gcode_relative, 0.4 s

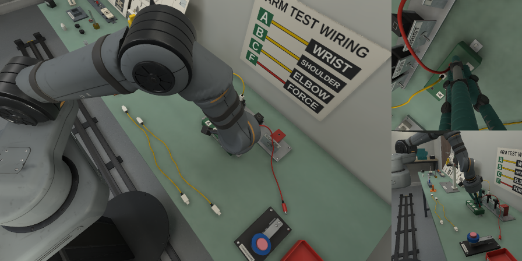R 555 -135 69, 40 16 -90, -19 -95 -25, 15. Base. Camera 231 -270 706, 33 36 -87, 75 -67 1

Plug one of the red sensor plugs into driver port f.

G91 G1 X0.3 Y0.0 Z-9.5 A0.0 B0.0 C0.0 S0.0
